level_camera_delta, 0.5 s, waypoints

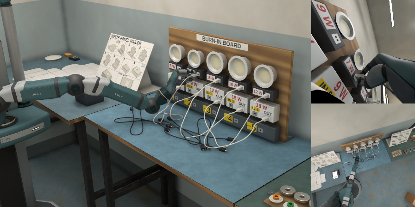R 143 602 1800, 99 -5 15, -5 -100 -2, 0, tips 15 38 124, 16 58 126, 7 45 63. Base. Camera 802, -2 38 93, 100 5 0

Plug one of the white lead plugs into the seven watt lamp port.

R508507511499499501500t505530486i506467483m500500500 B500500500
